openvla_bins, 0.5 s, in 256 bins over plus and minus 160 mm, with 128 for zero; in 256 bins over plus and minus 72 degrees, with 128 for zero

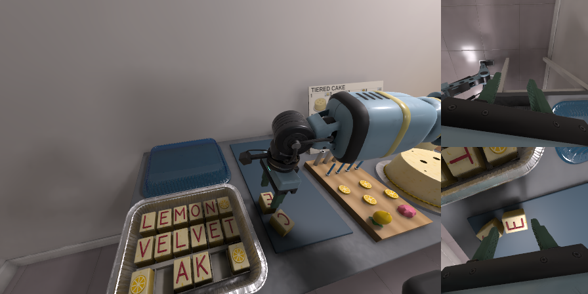R 142 133 426, 0 78 62, -15 -62 77, 61. L -415 195 230, 0 78 63, 1 -63 78, 50. Base. Head -10 38. Camera 454, 0 -78 -62

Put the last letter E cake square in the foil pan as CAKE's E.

126 137 134 128 128 128 132 128 128 128 128 128 128 115 128 128 128 128 128
